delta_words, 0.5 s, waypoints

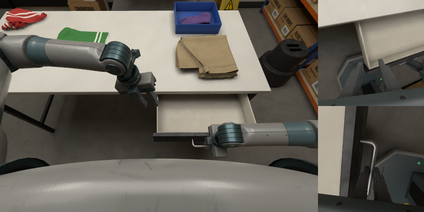R 237 749 158, 0 100 7, 1 7 -100, 12. L -36 550 291, 31 95 -2, 95 -31 -6, 39. Base. Head 0 63. Camera 1460, 0 89 45, 100 0 0

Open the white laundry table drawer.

R left 1 up 1 near 22 tipnear 2 cw 1 tipleft 1 close 3 L right 0 tipaway 0 B500500500
